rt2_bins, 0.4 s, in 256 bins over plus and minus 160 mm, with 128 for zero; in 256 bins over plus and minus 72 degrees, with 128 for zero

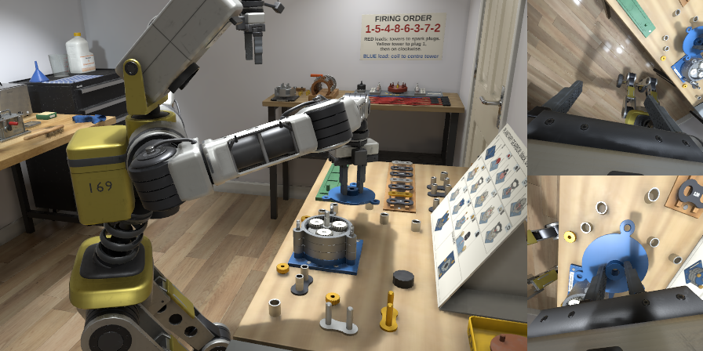R 507 12 932, 0 1 -100, 100 -1 0, 31. L 339 340 1229, 0 0 -100, 0 -100 0, 110. Base. Camera 54 -972 1366, 21 91 -35, 97 -24 -3

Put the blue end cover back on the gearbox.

0 90 87 165 128 128 126 206 128 128 128 128 128 128 0 128 128 128
